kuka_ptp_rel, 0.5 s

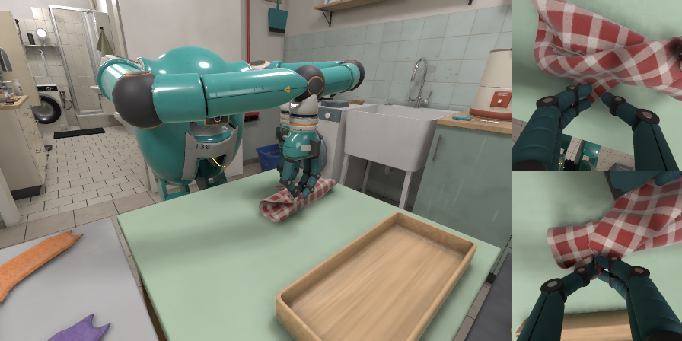R joints 106 33 -66 84 84 -94 -15, 523 9 860, 0 1 -100, 5 100 1, 0, tips 0 -6 143, 12 5 145, -12 6 146. L joints 107 54 -77 118 -89 85 19, 417 79 847, -1 0 -100, 38 -93 0, 13, tips 0 16 145, 12 -15 147, -12 -15 147. Torso joints 396. Base. Camera 862 -375 1118, -74 56 -38, 61 80 1

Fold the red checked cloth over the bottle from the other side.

L: PTP_REL {A1 -2.99, A2 -0.62, A3 -1.70, A4 -1.16, A5 -3.58, A6 -1.96, A7 1.22}
L: GRIP(13.0)
